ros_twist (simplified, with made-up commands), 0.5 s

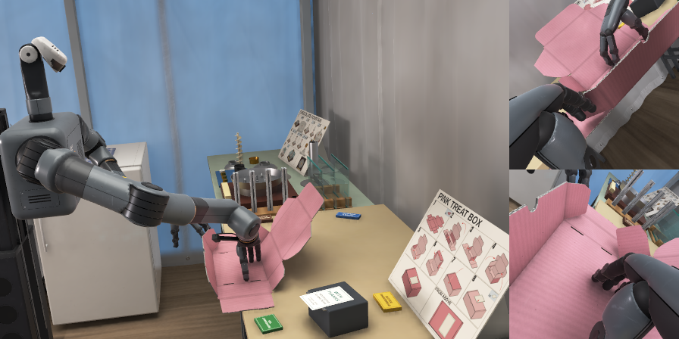R 585 -37 796, 2 3 -100, 18 98 3, 96, tips 17 -12 121, 29 104 124, 6 105 124, -18 105 121. L 421 183 816, 24 -8 -97, -92 31 -25, 96, tips 17 12 122, 29 -104 124, 6 -104 125, -18 -105 121. Base. Camera 432 -1598 1562, 12 95 -28, 99 -14 -6

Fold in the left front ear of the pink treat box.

right_twist: {linear: {x: 0.000, y: 0.000, z: 0.000}, angular: {x: 0.00, y: 0.00, z: 0.00}}
right_gripper: {position: 0.085}
right_thumb: {thumb_x: 0.000, thumb_y: 0.000, thumb_z: 0.000}
right_index: {index_x: 0.000, index_y: 0.000, index_z: 0.000}
right_middle: {middle_x: 0.000, middle_y: 0.000, middle_z: 0.000}
right_ring: {ring_x: 0.000, ring_y: 0.000, ring_z: 0.000}
left_twist: {linear: {x: 0.052, y: -0.107, z: 0.041}, angular: {x: 0.09, y: 0.31, z: 0.22}}
left_gripper: {position: 0.096}
left_thumb: {thumb_x: 0.000, thumb_y: 0.000, thumb_z: 0.000}
left_index: {index_x: 0.000, index_y: -0.002, index_z: 0.000}
left_middle: {middle_x: 0.000, middle_y: 0.000, middle_z: 0.000}
left_ring: {ring_x: 0.000, ring_y: 0.000, ring_z: 0.000}
cmd_vel: {linear: {x: 0.000, y: 0.000}, angular: {z: 0.000}}
